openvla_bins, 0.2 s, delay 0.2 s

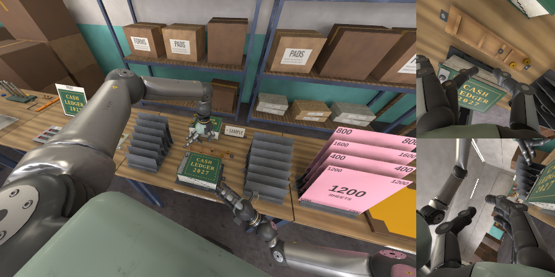R 57 212 560, -76 -65 3, -12 18 98, 32, tips 0 -27 146, 23 9 146, 0 23 147, -23 23 147. L -21 11 807, 0 67 74, 98 -14 14, 26, tips 0 23 145, 23 -100 132, 0 -21 147, -23 -101 131. Base. Camera 751, 0 -66 -75

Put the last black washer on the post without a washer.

128 128 128 128 128 128 64 128 128 128 128 128 128 128 128 128 128 128 128 137 146 149 128 128 128 53 128 128 128 128 128 128 128 128 128 128 128 128 128 128 128
